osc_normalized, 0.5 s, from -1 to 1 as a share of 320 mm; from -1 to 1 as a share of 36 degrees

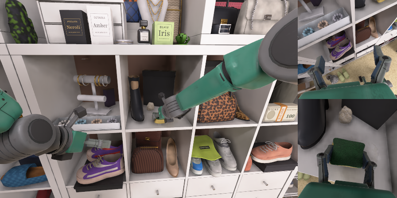R 733 -42 261, 77 19 -61, 24 -97 0, 71. L 485 217 290, 75 -13 -65, -17 -98 0, 116. Base. Head 2 20. Camera 137 5 580, 94 3 -35, 3 -100 0

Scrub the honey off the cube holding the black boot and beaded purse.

[0.005, 0.025, -0.032, -0.002, 0.000, 0.008, -0.21, -0.001, 0.000, 0.000, 0.000, 0.000, 0.000, -1.00, 0.000, 0.000, 0.000, 0.000, 0.000]
